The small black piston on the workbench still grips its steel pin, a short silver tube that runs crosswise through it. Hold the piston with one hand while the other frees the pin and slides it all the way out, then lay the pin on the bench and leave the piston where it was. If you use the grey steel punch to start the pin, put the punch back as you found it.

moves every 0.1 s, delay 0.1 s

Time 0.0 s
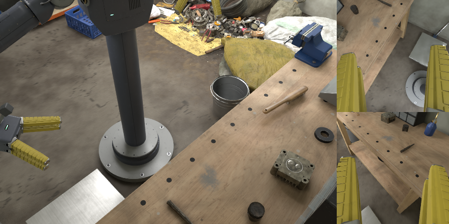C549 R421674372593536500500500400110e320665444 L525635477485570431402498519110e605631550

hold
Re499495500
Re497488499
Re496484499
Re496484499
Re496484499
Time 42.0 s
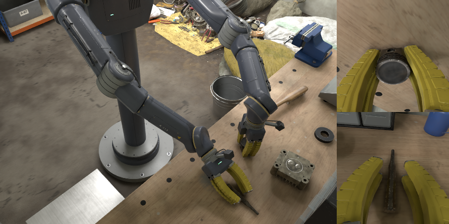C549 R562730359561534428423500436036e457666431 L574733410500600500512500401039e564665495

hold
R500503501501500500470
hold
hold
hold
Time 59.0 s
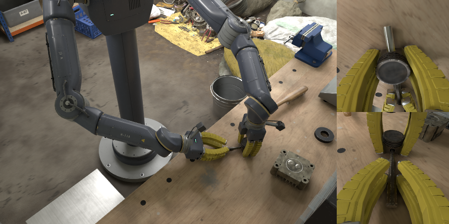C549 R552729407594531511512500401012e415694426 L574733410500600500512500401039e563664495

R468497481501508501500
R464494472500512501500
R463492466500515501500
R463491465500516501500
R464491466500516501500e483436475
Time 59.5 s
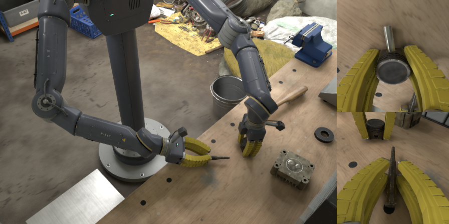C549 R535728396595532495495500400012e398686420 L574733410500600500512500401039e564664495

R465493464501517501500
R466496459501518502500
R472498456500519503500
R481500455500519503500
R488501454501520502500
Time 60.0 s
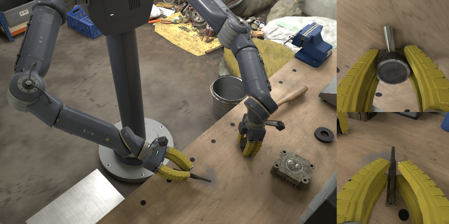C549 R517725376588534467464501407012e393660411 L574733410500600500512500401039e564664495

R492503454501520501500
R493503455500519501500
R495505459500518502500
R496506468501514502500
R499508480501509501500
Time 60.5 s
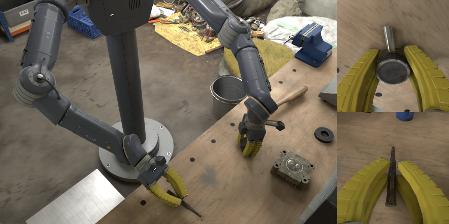C549 R511726352571537440435500424012e402655410 L574733410500600500512500401039e564664495

R500509490500505500500
R501508497
R501504499
R501502500
hold
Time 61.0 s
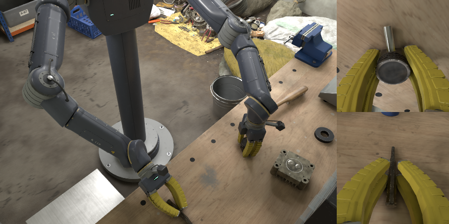C549 R510730346565538434429500430012e407657411 L574733410500600500512500401039e564664495

hold
R501500500500500500523
hold
hold
hold
R500501500
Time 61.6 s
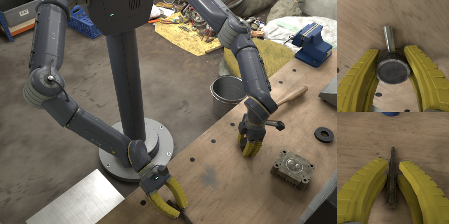C549 R511730346565537434429500430023e407657411 L574733410500600500512500401039e563664495

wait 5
R500501500
hold
hold
R500497500 L498502501500503500500
R500493500 L498499501500507500500
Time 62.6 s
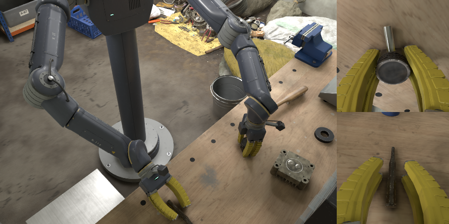C549 R511730346565537434429500430036e407657411 L574733410500600500512500401039e563664495

R501486502500499500500 L499494500500509500500
R502482505500498500500 L501490500500513500500
R504483511500495499500 L501491500500525500500
R506489517499492499500 L500496500500537500500
R507494521499490499500 L499499499500543500500
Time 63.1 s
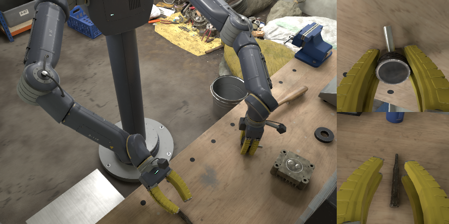C549 R512723350568537437432500427036e405652410 L574731410500600500481500402039e565662496

R508496524499488498500e489501500 L500500499500544500500
R508497526499488498500e488504500 L500499500500544500500
R508497526499488499500 L500499500500545500500
R509497526499488499500 L500499500500545500500
R509498526500487498500 L500500500500545501500
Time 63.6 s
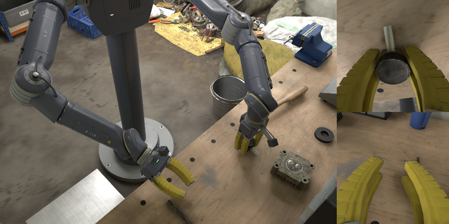C549 R516721363581534452449500414036e399653410 L574731410500600500416500446039e566659495

R508498526500487498500 L500500500500544500500e500499500
R509497526499488498500 L500499500500544500500
R510497526499488498500 L500500500500544500500
R511499525499488498500 L500499500500545500500
R513500524500489498500 L500500500500545500500
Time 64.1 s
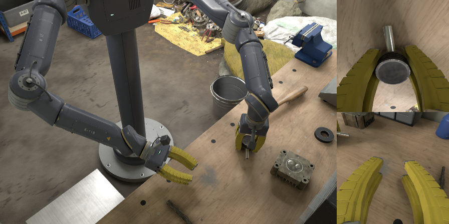C549 R521719376590531470468500405036e394659411 L574731410500600500403500523039e566658495

R517501524500489498500 L500499500500545500500
R519501524500489498500 L500500500500544501500
R518502523500489497500 L500500500500545500500
R517502523499490497500 L500500500500545500500
R516504522499490498500 L499499499499542500500
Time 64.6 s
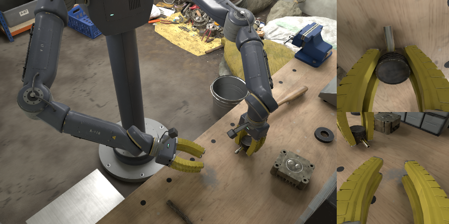C549 R530720389595528488488501401036e393677416 L574731410500600500451500587039e566655495

R518501523500490497500 L496498495494528499500
R517502522500491497500 L492497491488514498500e521506518
R517502518500493498500 L490496489485506498500
R518501513500494499500 L489496489485504499500
R517502507 L490496490487504499500
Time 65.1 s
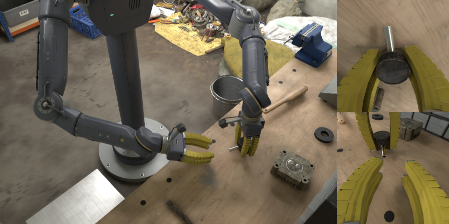C549 R539721399597525503503500400036e399693424 L570729406502599484486517598039e572656500

R516502503 L491497491488504499500
R514502501 L492496492488504499500
R510501500 L492496493489503499500
R506501500 L493497493491503499500
L493498494492503500500
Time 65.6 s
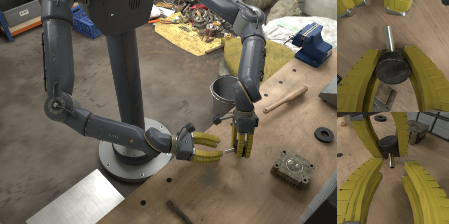C549 R546722401597525505505500400036e407695426 L566728402503593463493537593039e579660507

L497499497495501500500
L499499499498500500500
hold
L500500500
hold
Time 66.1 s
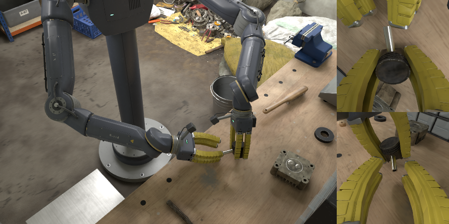C549 R546722400597525505505500400036e408695426 L565727401502591458495542590039e580662509

hold
hold
R503500500500498500494
R506501499500497500500
R511502499500495500500
R514503498500494500500
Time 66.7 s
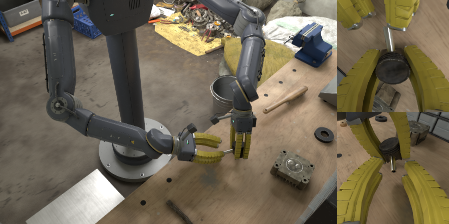C549 R547722400597525507507500400036e410696426 L565727401502591458495542591039e580662510

R515502499500494500500
R515501500500496500500
R512501501500498500500
R509500501
hold
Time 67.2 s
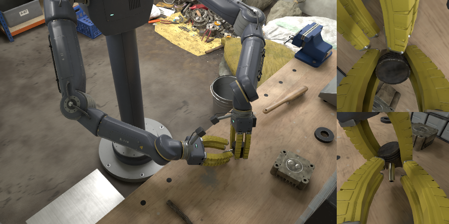C549 R554723400596524516516500401031e421696429 L565727401502591458495542591039e580662510

R502500500
hold
hold
R500499500
hold
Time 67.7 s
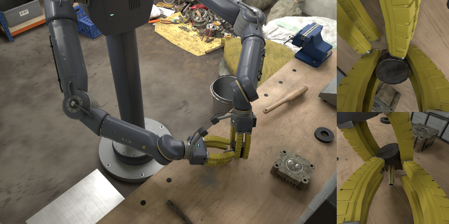C549 R556723400596524515516500401031e422696429 L565727401502591458495542591039e580662510

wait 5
R500499500500500500469
hold
hold
hold
hold
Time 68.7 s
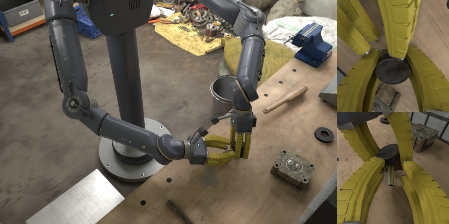C549 R556723400596524515516500401030e422696429 L565727401502591458495542591039e580662510

hold
hold
hold
hold
hold
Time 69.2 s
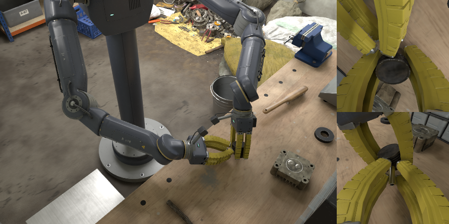C549 R555723400596524515516500401009e422696429 L565727401502591458495542591039e580662509

R499501500
R497501499
R493501499
R490501498
R488501498
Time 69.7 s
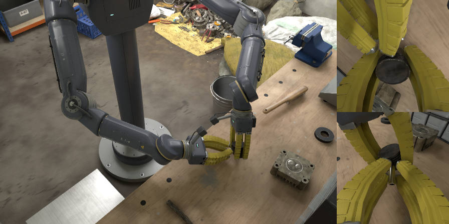C549 R554723400596524515516500401008e421696429 L564727401502591458495542591039e580662509

R488500499500500500500
R485501495500502501500
R481501491500505501500
R476501486500508502500 L499501500503499500500
R473501482500511504500 L499501500507498501500
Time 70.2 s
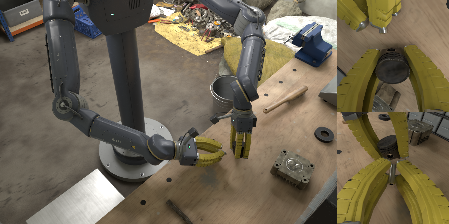C549 R547724398596525512512500401008e412696427 L565727401502591458495542591039e580662510

R473501478500512504500 L499501500509498501500
R475501477500512505500 L500501501510497501500
R479502475500512505500 L500502501511497501500
R482503472501512505500 L500502501512496501500
R486504475501511505500 L500501501511496501500
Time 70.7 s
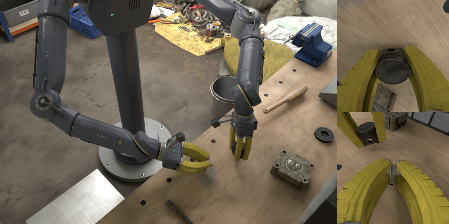C549 R533724386594533491491500400008e399686420 L564728401502596473490527596039e574658502

R488503477501509504500 L500501501510497501500
R489503478501508504500 L500502501511497501500
R490506480501508504500 L499502501513496501500
R491506483501507504500 L499501500513490501500
R494508490 L499500500508474501500
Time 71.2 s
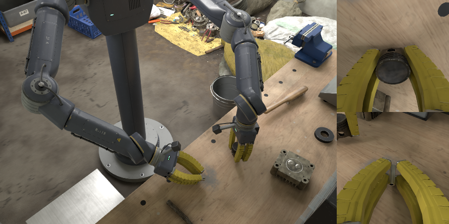C549 R527726375589538476474500403008e402662411 L564729402500600493483507598039e560655491

R498507496500501501500 L498500500503459500500
R501507500 L501501501500452499500
R501505500 L501500500500451500500
L500500500500451500500
R500501501 L500500500500451500500
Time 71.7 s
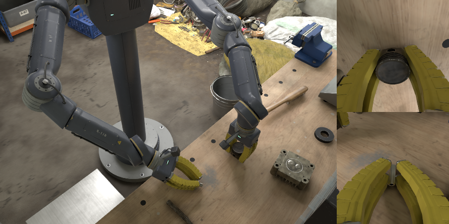C549 R526730372588541474471500404008e404661411 L564729402500600500424500565039e553655486

L500500500500451500500
L500499500500451500500
L500499500500451500500
L500500500500451500500
L500500500500451500500e500506501
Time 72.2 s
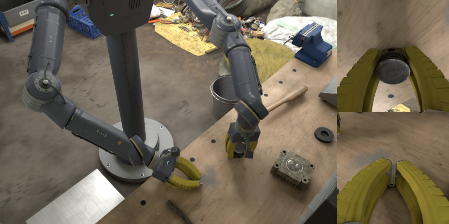C549 R526730372588541474471500404008e404661411 L564729402500600500402500481039e553656486

L500500500500452499500
L500500500500452499500
L500500500500451500500
L500500500500450500500
L501500500500451500500
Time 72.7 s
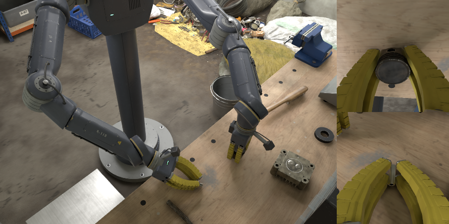C549 R526730372588541474471500404008e404661411 L564729402500600500452500412039e553658486

L500500500500451500500
L500501500500456500500
L499506500500469500500
L499509500500482500500
L500510501500489500500
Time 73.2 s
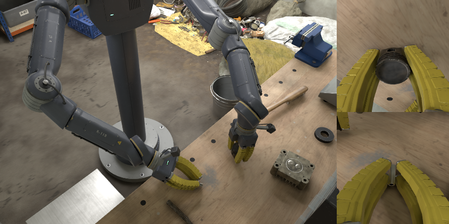C549 R526730372588541474471500404008e404661411 L564730402500600500529500404039e552660486

L500507500500493500500
L500504500500496500500
hold
hold
L500501500500500500534
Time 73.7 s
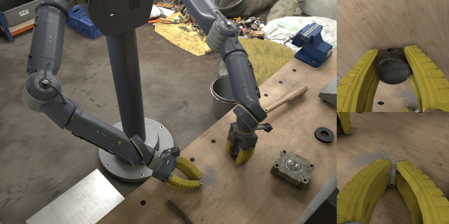C549 R526730372588541474471500404008e404661411 L564733402500600500540500408039e551661486

hold
hold
hold
hold
hold
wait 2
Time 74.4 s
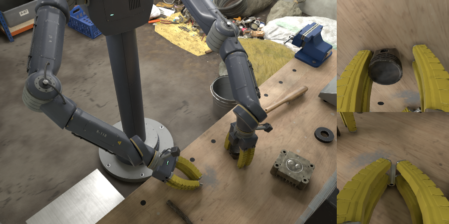C549 R526730372588541474471500404008e404661411 L564734402500600500540500408071e551662486

R500500500500500500520
R500501500
hold
hold
hold
hold
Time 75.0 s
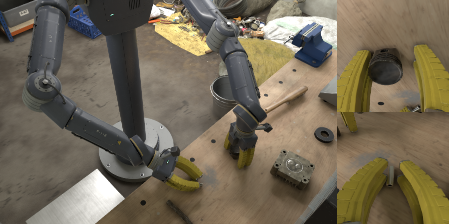C549 R526730372588540474471500404025e404661411 L564734402500600500540500408071e551662486

hold
R500501500500500500497
hold
R500502500500500500508
hold
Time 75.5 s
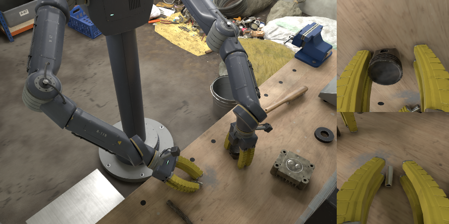C549 R526730372588540474471500404027e404661411 L564734402500600500540500408071e551662486

R500501500500500500510 L500498500
L500494500
R500498500 L500486500
R500493500500500500538 L501478500
R501485501 L503470503500501500500
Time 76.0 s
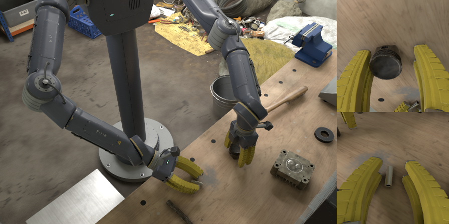C549 R526729372588540474471500404042e404661411 L564730402500600500540500408071e552660487

R502482504 L506467508499502499500
R506483511 L513469518497504498500e543492528
R509488519500499501500 L520474527495506496500e552497539
R512491526 L527477536493508495500
R513493530500498500500 L528477540492509494500
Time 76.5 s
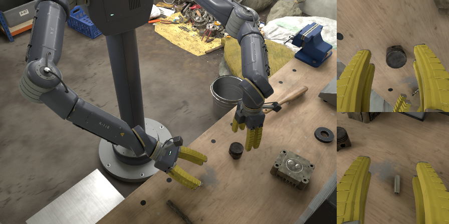C549 R528722378588541474472500404075e407649410 L571714410505600494533492406071e570655497

R514494532 L530477543492510494500
R515495532501498500500 L531478542493510494500
R516494532500498500500 L532478542493510493500
R515494532500498500500e514493502 L530478542493509493500
R515493532500498500500e513494502 L528479539493509494500
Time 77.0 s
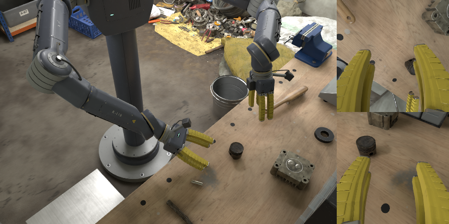C549 R536719395588540477475500403075e417640410 L586702432516596478514475404071e594651527

R515495531500498500500 L524483533494508495500
R517496525500498500500 L517489522496505497500
R519498518 L509493512498502499500
R523500508 L503497504
R525503501 L501500501500501500500
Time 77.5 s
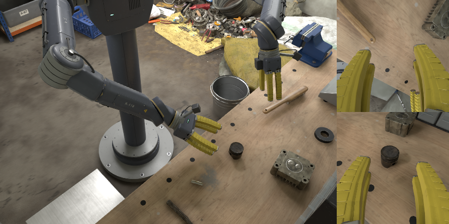C549 R545717408589541479477500403075e425637412 L595695445519593468503467406071e604649547

R523503496
R518503495
R512502498
R506501499
R502500499
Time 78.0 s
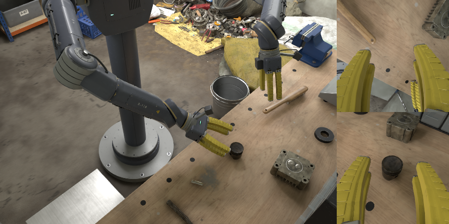C549 R554718406589541479477500403075e434640415 L595695445519593468503467406071e604649548

hold
hold
R500500500500500500492
R503502499
R507506498
R514510497
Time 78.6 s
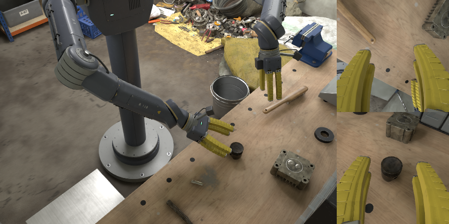C549 R555719406589541479477500403075e435641415 L595695445519593468503467406071e604649548

R518513496
R519513496
R516510496500500500500
R511506497
R507504498
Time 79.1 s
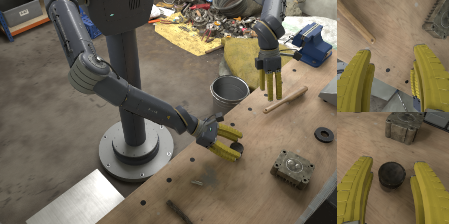C549 R564724404589541480478500403068e441649419 L595695445519593468503467406071e604649548

hold
hold
R500499500
hold
R500500500500500500477
hold
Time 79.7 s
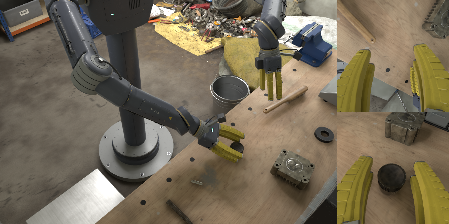C549 R565725404589541480477500403068e443650419 L595695445519593468503467406071e604649548

hold
hold
hold
hold
R500500500500500500496
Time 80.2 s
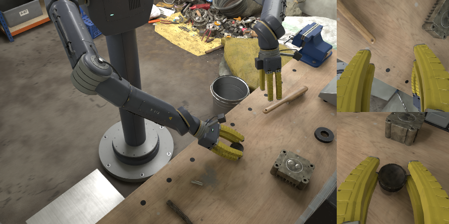C549 R565725404589541480477500403048e443650419 L595695445519593468503467406071e604649548

hold
hold
R501499499
R501497497
R500495491500502500500
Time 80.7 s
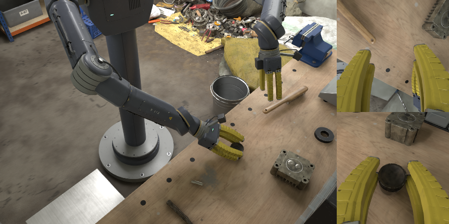C549 R565725403589541480478500403047e443650419 L595695445519593468503467406071e604649548

R499495483500504500500
R497496473500507500500
R496498466500510500500
R495499461500511500500
R495500460500511500500
